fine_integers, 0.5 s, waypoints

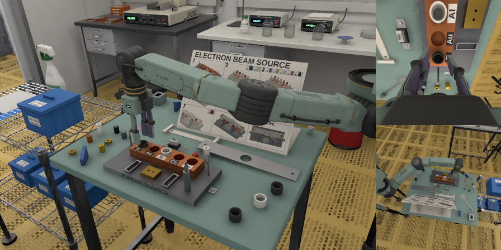R 813 281 90, 0 0 -100, 0 100 0, 41. Base. Camera 211 909 595, 49 -72 -49, -84 -54 -5
81333,28121,8995,54,31388,-15,4116,0,0,0

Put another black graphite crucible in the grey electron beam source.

71450,28353,12500,43,31393,-14,4613,-7,-17,1
